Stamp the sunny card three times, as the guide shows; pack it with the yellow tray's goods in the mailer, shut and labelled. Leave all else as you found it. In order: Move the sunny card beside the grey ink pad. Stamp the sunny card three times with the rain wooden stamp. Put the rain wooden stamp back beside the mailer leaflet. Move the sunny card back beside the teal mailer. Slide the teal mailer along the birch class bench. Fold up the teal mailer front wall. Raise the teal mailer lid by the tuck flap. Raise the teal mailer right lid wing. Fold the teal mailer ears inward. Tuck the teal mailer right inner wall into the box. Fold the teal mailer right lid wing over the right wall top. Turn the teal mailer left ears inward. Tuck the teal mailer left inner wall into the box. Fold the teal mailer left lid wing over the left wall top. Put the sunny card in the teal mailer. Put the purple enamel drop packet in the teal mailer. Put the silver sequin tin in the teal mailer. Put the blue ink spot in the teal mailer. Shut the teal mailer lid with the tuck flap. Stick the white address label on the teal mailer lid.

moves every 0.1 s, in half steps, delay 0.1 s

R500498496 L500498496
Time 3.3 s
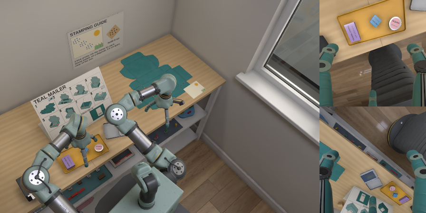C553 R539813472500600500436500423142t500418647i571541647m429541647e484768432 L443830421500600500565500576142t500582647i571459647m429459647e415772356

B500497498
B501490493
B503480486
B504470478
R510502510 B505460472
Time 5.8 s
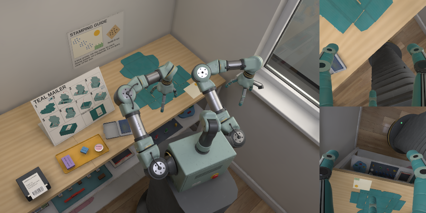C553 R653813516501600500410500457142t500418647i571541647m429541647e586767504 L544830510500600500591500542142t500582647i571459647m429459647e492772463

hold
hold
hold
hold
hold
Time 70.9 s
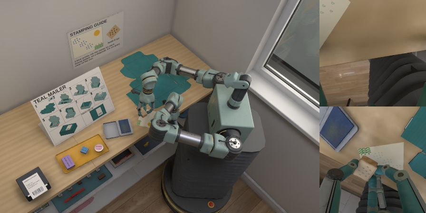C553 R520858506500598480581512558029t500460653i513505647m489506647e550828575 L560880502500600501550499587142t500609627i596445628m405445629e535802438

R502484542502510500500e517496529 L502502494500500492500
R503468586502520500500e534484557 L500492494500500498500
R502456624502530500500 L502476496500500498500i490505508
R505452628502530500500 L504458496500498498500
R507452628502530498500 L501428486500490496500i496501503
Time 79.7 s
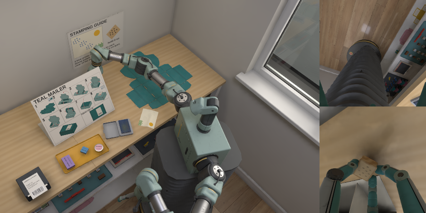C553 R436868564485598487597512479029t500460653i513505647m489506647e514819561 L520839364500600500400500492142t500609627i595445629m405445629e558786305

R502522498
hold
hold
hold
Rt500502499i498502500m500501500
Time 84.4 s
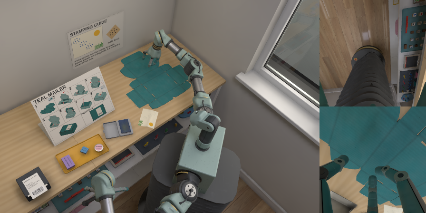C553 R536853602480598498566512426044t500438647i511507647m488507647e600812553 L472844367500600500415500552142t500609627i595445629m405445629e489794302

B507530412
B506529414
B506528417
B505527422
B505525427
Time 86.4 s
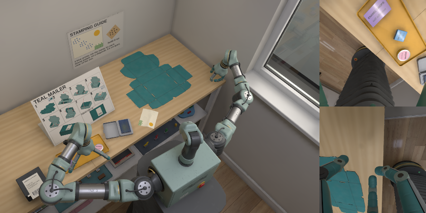C553 R632853577483598510513512402044t500438647i511507647m488507647e656812504 L447844420500600500459500591142t500609627i595445629m405445629e427794352

R375500480504466492500
R369500479504464490500
R371500473504462492500
R373500467502462492500
R376500458502462492500
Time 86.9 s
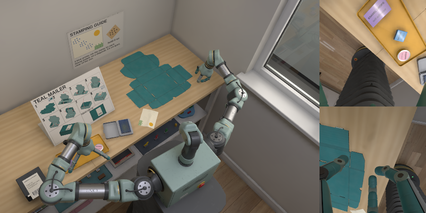C553 R604854572487599508541513410044t500438647i511507647m488507647e648814509 L447844420500600500459500591142t500609627i595445629m405445629e427794352

R378502452502462492500
R382502444502460492500
R386502436500460494500
R391502426500460494500
R397504420500462494500
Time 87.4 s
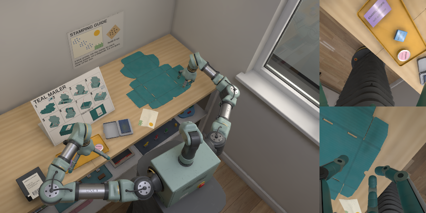C553 R581855561491599506564511424044t500438647i511507647m488507647e639814512 L447844419500600500459500591142t500609627i595445629m405445629e427794352

R405504411500462494500
R409504407500462494500e447512516
R416504401498462494500
R418504397498462494500
R422504395498462494500
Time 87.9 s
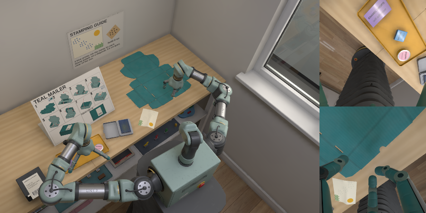C553 R560856541494600504583507445044t500438647i511507647m488507647e629816516 L447844419500600500459500591142t500609627i595445629m405445629e427794352

R424504393498462494500
R426506393498464494500
R426506393498464494500
R426506395498464494500
R426504395498464494500e402510504
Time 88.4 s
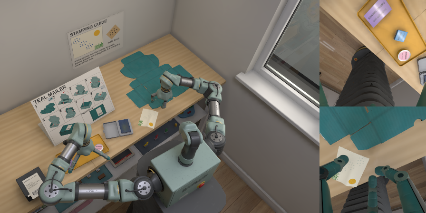C553 R544858518498600502596502470044t500438647i511507647m488507647e615816518 L447844419500600500459500591142t500609627i595445629m405445629e427794352

R426504395496464496500
R430504398496466496500
R451504428496476498500
hold
R498498490500496500500
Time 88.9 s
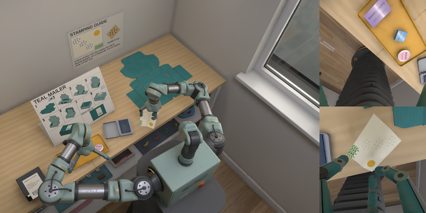C553 R529859498502600500600498494044t500438647i511507647m488507647e595817518 L447844419500600500459500591142t500609627i595445629m405445629e427793352

hold
hold
R498542494500510502500
R494580488500520504500e502560494
R496596486500522504500e504570492
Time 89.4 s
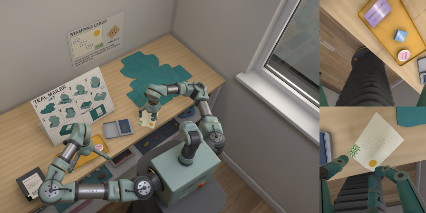C553 R529862497501600500600499492044t500438647i511507647m488507647e594818518 L447844419500600500459500591142t500609627i595445629m405445629e427793352

R498574492500514504500e508552494
R502544496500506504500
R502526496500502502500
R502510498
hold
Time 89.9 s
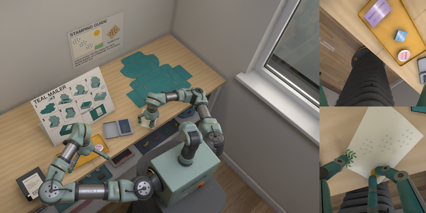C553 R528875495499600500599501484044t500438647i512507646m488506646e595829516 L447844419500600500459500591142t500609627i595445629m405445629e427794352

hold
hold
R500504492500514500500
R499504486500530500500e494508498
R497504480500542500500e490506498
R497504478500546500500e492508498
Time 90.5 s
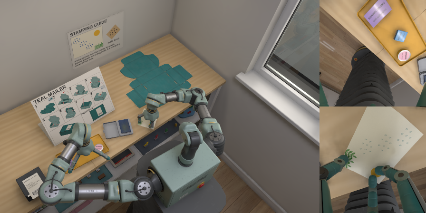C553 R528875494499600501595501470043t500438647i512506646m489506646e594829516 L447844419500600500459500591142t500609627i595445629m405445629e427794352

R497504478498546500500
R499504480498546500500e490510496
R499504484498546500500e490508496
R502504488500546500500e494504498
R518504501500542500500e514500501
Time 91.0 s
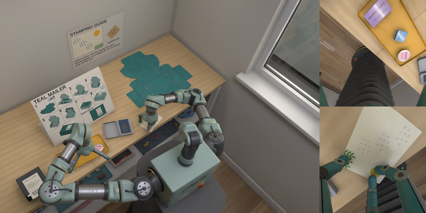C553 R527876491499600501582501442043t500438647i512505646m489506646e592830516 L447844419500600500459500591142t500609627i595445629m405445629e427794352

R533504515500536500500e532494505
R533502519e538494507
R522504511e522498503
hold
hold
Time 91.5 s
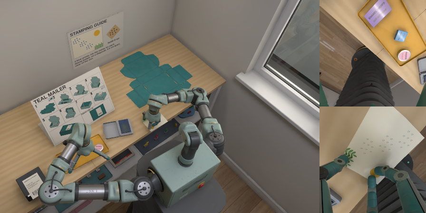C553 R531876493499600501569501428043t500438647i511506646m487505646e596829517 L447844419500600500459500591142t500609627i595445629m405445629e427794352

R504504500500502498500
hold
hold
R537504525500500500500
R566504552
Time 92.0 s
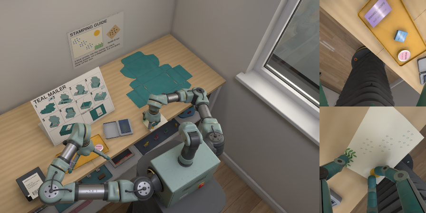C553 R531876493499600501569501427043t500438647i511506646m488505646e596829517 L447844419500600500459500591142t500609627i595445629m405445629e427794352

R593504573
R599504577
R599504577
R597502577
R597502579
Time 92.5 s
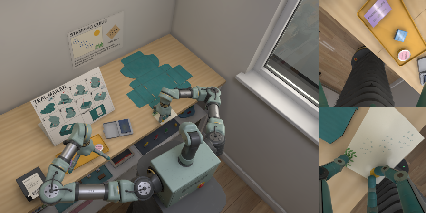C553 R549876508499600500569501427043t500438647i511506646m487505646e616826517 L447844419500600500459500591142t500609627i595445629m405445629e427794352

R597502579
R597504577
R597502577
R597502577
R597502577
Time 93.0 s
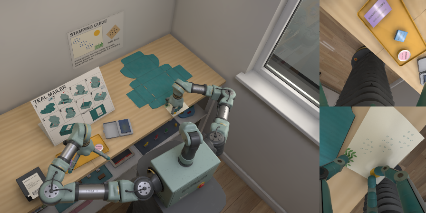C553 R568876525499600500569501427043t500438647i511506646m487505646e637822513 L447844419500600500459500591142t500609627i595445629m405445629e427794352

R597502577
R597502577
R597502577
R597502577
R597502577
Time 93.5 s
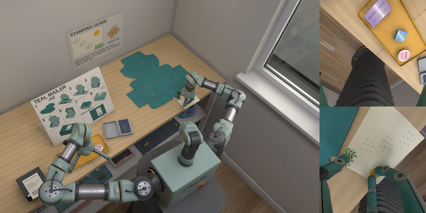C553 R588876542499600500569501427043t500438647i511506646m487505646e649819507 L447844419500600500459500591142t500609627i595445629m405445629e427794352

R597502577
R597502577
R595502577
R591502575
R585502575
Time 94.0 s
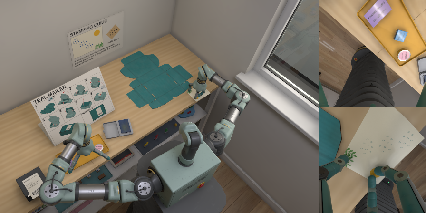C553 R610876560499600500568501427043t500438647i511506646m487505646e654816505 L447844419500600500459500591142t500609627i595445629m405445629e427794352

R577502571
R566502568
R556502564
R548502558
R531498539
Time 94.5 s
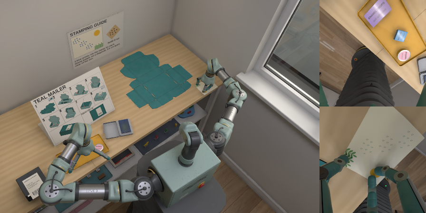C553 R623876575499600500568501427043t500438647i511506646m487505646e648816508 L447844419500600500459500591142t500609627i595445629m405445629e427794352

R517494519
R506488504
R502476498
R502446496
R500420496
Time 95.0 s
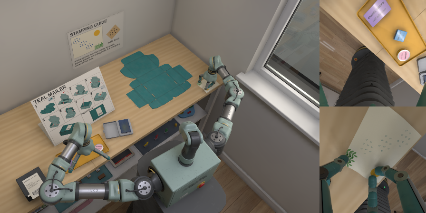C553 R625874578500600500569500427044t500438647i511507646m488506647e646815509 L447844420500600500459500591142t500609627i595445629m405445629e427794352

R500430498
hold
hold
hold
R502498498
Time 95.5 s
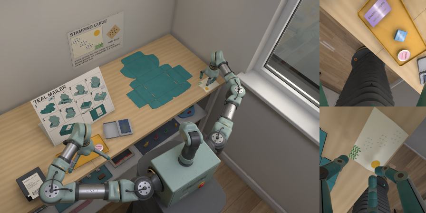C553 R625864578500600501569501427044t500438647i511507646m488506647e646810510 L447844419500600500459500591142t500609627i595445629m405445629e427794352

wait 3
R500496498
hold
hold
R479470479500484500500
R455446460502468500500
R426442437502448502500
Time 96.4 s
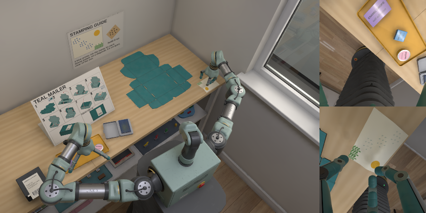C553 R625863578500600500570500428044t500438647i511507646m488506647e646810510 L447844420500600500459500591142t500609627i595445629m405445629e427794352

R411462423502436502500
R403480415500428502500
R401486415502426500500
R399484416502426500500
R399484416502428502500
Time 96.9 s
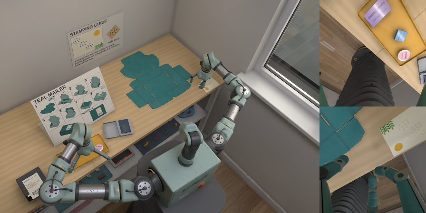C553 R607855562499600502595502467044t500438647i511507646m488506647e652807506 L447844419500600500459500591142t500609627i595445629m405445629e427794352

R399484416500428502500
R399484416502428502500
R399486416502426500500
R399486416502428500500
R399486416502428500500
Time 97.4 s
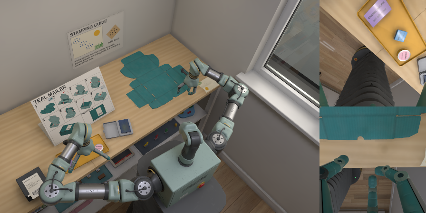C553 R585852544497600503598502522044t500438647i511507646m488506647e647805509 L447844419500600500459500591142t500609627i595445629m405445629e427794352

R401484415502428500500
R401484417504428500500
R401484415504428500500
R401486415504428500500
R401484415504426500500
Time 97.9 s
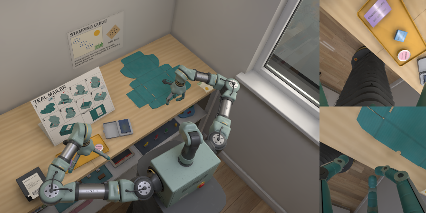C553 R563850526496600504572500570044t500438647i511507646m488506647e634802514 L447844419500600500459500591142t500609627i595445629m405445629e427794352

R401484417504426500500
R401484417504426500500
R401486417504428500500
R401486415504428500500
R401486415504428498500e382482498
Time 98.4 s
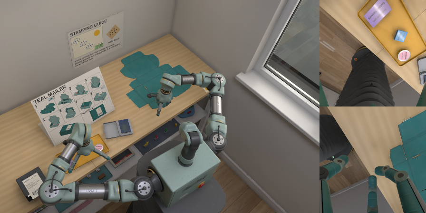C553 R541847508495600505523497597044t500438647i511507646m488506647e613797518 L447844419500600500459500591142t500609627i595445629m405445629e427794352

R401484415506428498500e378482490
R401484417506428498500
R401484417506428500500
R403486417506428498500
R403486417506428498500
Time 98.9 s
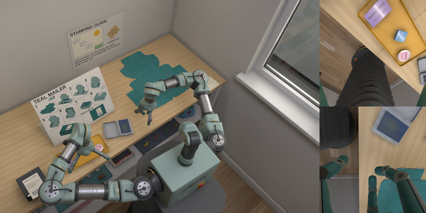C553 R518844489494600506469493595044t500438647i511507646m488506647e586792515 L447844419500600500459500591142t500609627i595445629m405445629e427794352

R403486417506428498500
R407486423506432500500
R436488446504452500500e429490463
R471492473
hold
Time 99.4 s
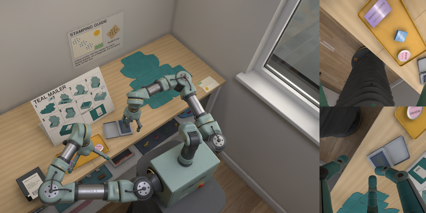C553 R498842472493599507426490567044t500438647i511507646m488507647e563786504 L447844419500600500459500591142t500609627i595445629m405445629e427794352

hold
R504498500
hold
hold
hold
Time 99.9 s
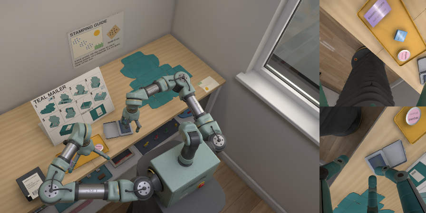C553 R497842471492599507425490565044t500438647i511507646m488507647e562786504 L447844419500600500459500591142t500609627i595445629m405445629e427794352

R504500500
hold
hold
hold
hold
